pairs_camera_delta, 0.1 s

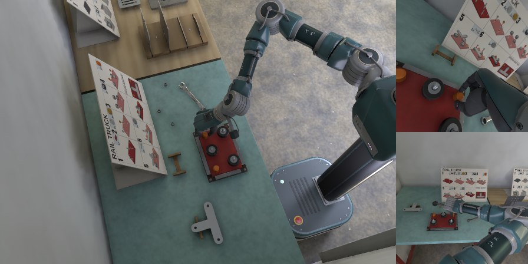R 25 9 1323, 0 42 91, -100 9 -4, 12, tips 15 27 124, 15 63 126, 6 45 62, -10 42 56, -22 42 51. Base. Camera 1245, 0 -42 -91

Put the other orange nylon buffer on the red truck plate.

position x=+1 y=-4 z=-7 grip=+7 thumb thumb_x=+0 thumb_y=-5 thumb_z=+0 index index_x=-1 index_y=+8 index_z=-1 middle middle_x=+0 middle_y=+0 middle_z=+2 ring ring_x=+0 ring_y=-1 ring_z=+2 little little_x=+0 little_y=-1 little_z=+1 | base forward=+0 left=+0 turn_left=+0.0
